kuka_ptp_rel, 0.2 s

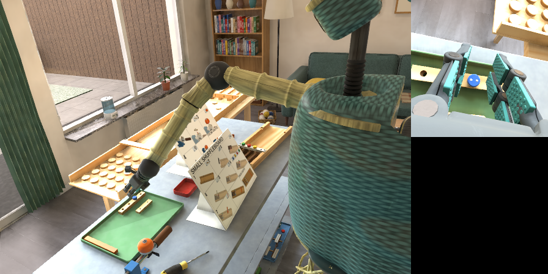R joints 104 -2 34 79 57 39 113, 946 76 77, 68 -2 -73, -2 -100 1, 34. Torso joints 774. Base. Camera -88 845 928, 53 -72 -44, -82 -56 -8

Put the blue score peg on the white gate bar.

PTP_REL {A1 -0.17, A2 -0.01, A3 -0.03, A4 -0.10, A5 -0.15, A6 0.00, A7 0.09}
